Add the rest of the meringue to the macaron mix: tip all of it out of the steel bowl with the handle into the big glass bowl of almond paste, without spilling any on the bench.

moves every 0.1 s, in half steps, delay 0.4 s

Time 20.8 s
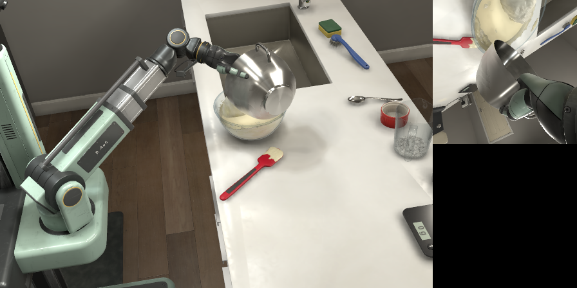C539 R502717582561491421568557546001t516544623i521556625m505563625r488569619e437712595

R496496501495500493500t507528484m499488494r499492497
R496496501
R494498501497500495500
R493496503497500493500
R493498503495502493500
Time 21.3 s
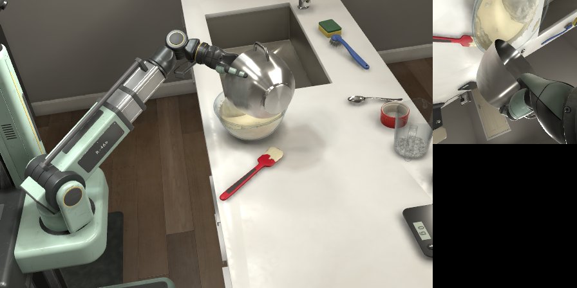C539 R501717584560487421570556544001t515544623i521556625m505563625r488569619e436714596

hold
R496496501497500493500
R494496501497500493500
R493496503495500493500
R493498503495500493500
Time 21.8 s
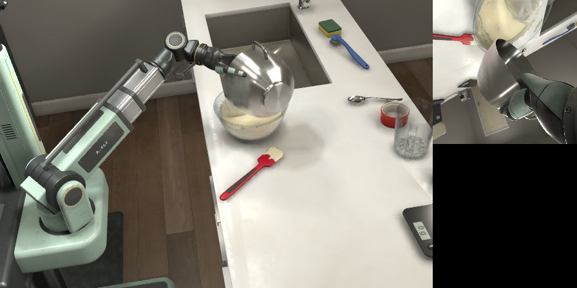C539 R500717585560483422571557542001t515544623i520557625m504563625r487568619e435716597

R495496503495500493500
R496496501
R496496501497500493500
R494496501497502493500
R494496501495502493500
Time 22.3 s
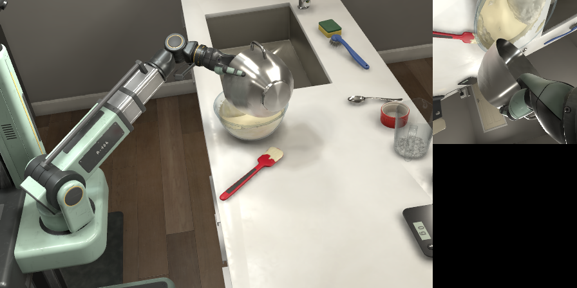C539 R500717586559478422572556540001t515544623i520557625m504563625r487568619e434718598

R494496501495502493500
R496498501
R496498501497500493500
R496498501497500493500
R494496501495500493500
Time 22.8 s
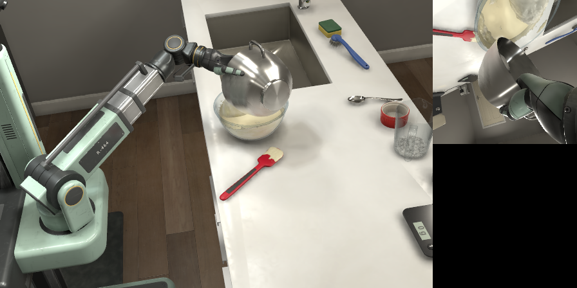C539 R499718587558474423574556537001t515544623i520557625m504563625r487568619e434720599

R494496501495500493500
R494496501495500493500
hold
R496498501497500493500
R496496501497500493500
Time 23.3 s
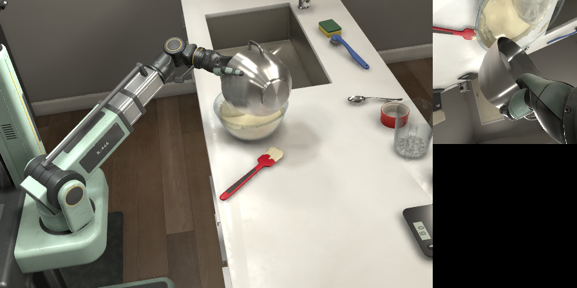C539 R498718588557470424575556535001t515544623i520557625m504564625r487568619e433722600

hold
R496496499499500496500
hold
Rt506528485i500491496m500486494r501494499
R499494496
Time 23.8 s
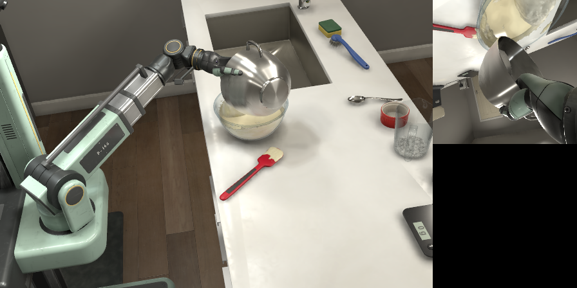C539 R498718588557467425576555533001t515544623i520557625m504564625r487568619e433723601

hold
Ri500492497r500493498
hold
R499494496
hold
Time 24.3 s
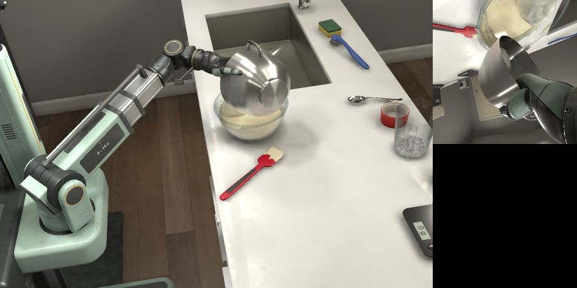C539 R498718588557467425576555533002t515543623i521556624m504564625r488568619e433724601

hold
hold
hold
R496494499499500496500
R496496499
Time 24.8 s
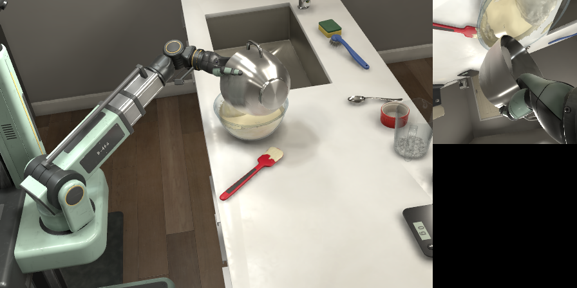C539 R498718588557467425576555533002t516543623i521556624m504564625r487567619e433724601

R494496501497502493500
R494496501497502493500
R493496503495500493500
R494496501495500493500
R496498501495500493500
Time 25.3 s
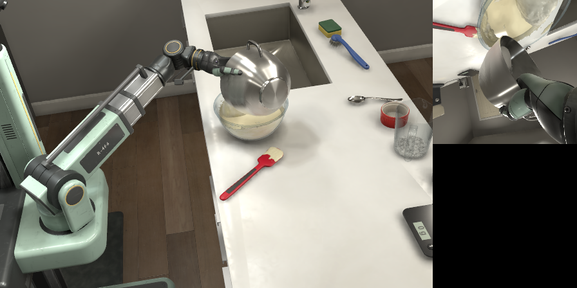C539 R497718589557465425577555532002t516543623i521556624m504564625r487567619e433724601

R496496501
R496498501497500493500
R494496501497500493500
R494498501495500493500
R494496501495500493500
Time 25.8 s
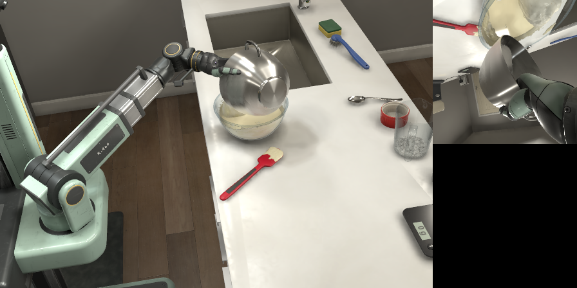C539 R497718590555461426578555530002t516543623i521556624m504564625r487567619e432726602

R495498503495500493500
R496496501495500493500
R496496501
R494496501497502493500
R493498503497502493500
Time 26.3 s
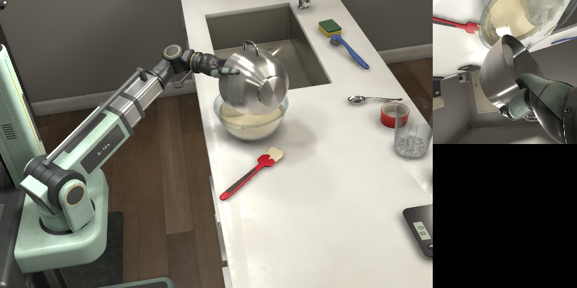C539 R496719591555457428579554528002t516543623i521557624m504564625r487567619e431728603

R493498503495500493500
R494498501495500493500
R494496501495500493500
R496496501
R496496501497500493500
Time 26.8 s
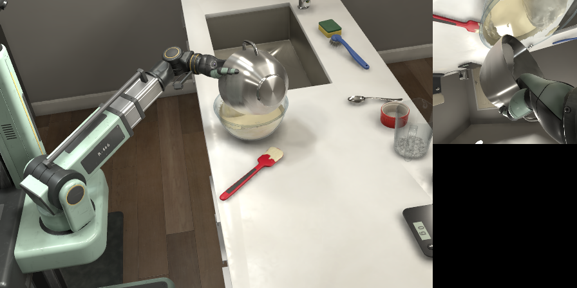C539 R495719592553454429581553526002t516543623i521557624m504564625r487567619e431730604

R496498501497500493500
R494498501495500493500t504528485m501485493r501493498
R494496501495502493500
R494496501495502493500
R496496501495500493500
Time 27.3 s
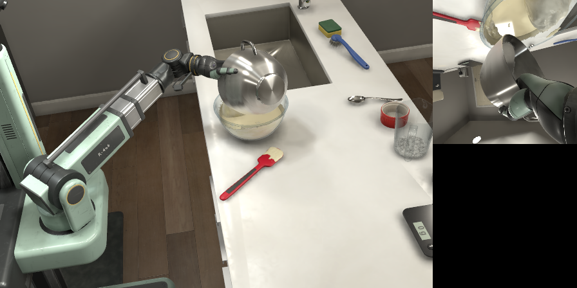C539 R494720593552450431582552524002t516543623i521557624m504564625r487566619e430732605

R496498501495500493500
R496498501495500493500
R494496501
R494496501497500493500
R494496501495500493500
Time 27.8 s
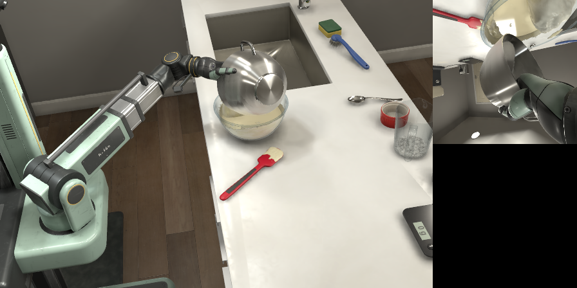C539 R494720594551446433583551522002t516543623i522557624m504564625r488567619e430735606

R494496501495500491500
R496496501495500493500
R496496501495500493500
R496496501495502493500
R494496501495502493500
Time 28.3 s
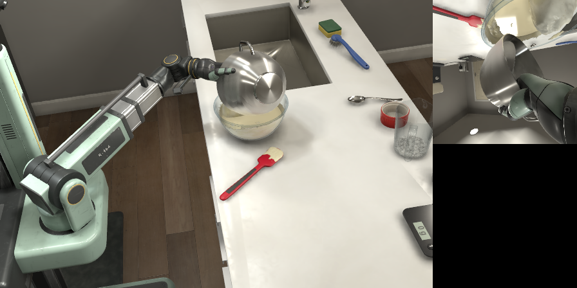C539 R493720595549443434584550520002t516543623i522557624m504564625r488567619e430737606

R494496501497500493500
R494496501497500493500
R496496499497500493500
hold
R498494498
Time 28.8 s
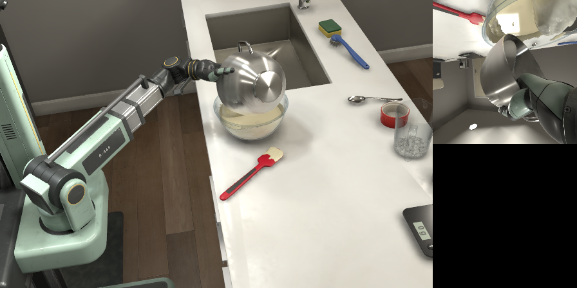C539 R492721596548439436585549518002t516543623i522557624m504564625r488566619e429739607

hold
hold
hold
hold
R496494497
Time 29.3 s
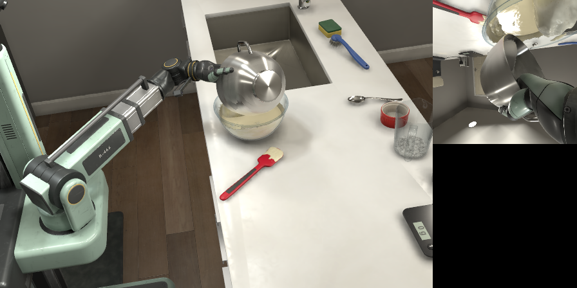C539 R492721597547438437586548517002t516543623i522557624m504564625r488566619e429740607

hold
hold
hold
hold
hold
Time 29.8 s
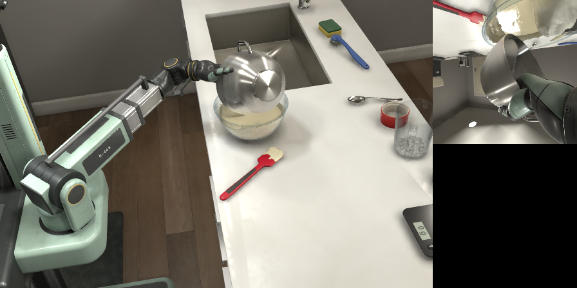C539 R491721597547438437586548517002t516544623i522557624m504564625r488566619e429740607

hold
hold
hold
hold
Rt502527485m500484492
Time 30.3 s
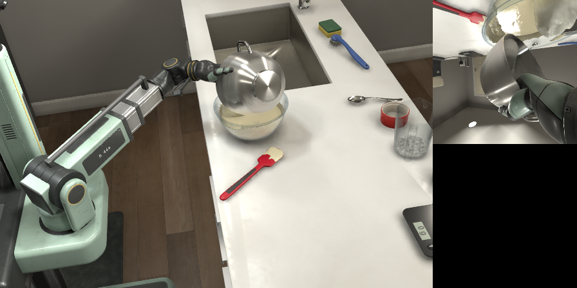C539 R491721597547438437586548517002t516544623i522557624m504564625r488566619e429740607

hold
hold
hold
hold
hold
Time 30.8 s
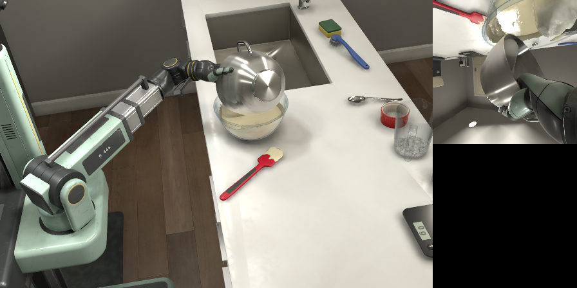C539 R491721597547438437586548517002t516543623i522557624m504564625r488566619e429740607

hold
hold
hold
hold
R496496497499500494500
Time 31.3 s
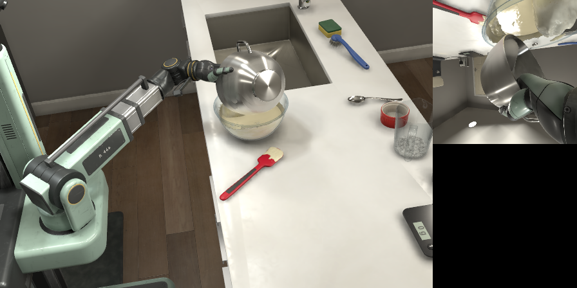C539 R491721597547438437586548517002t516543623i522557624m504564625r488566619e429740607

R496496499497500493500
R494496501495500493500
R496496501
R496496501495500493500
R496496501
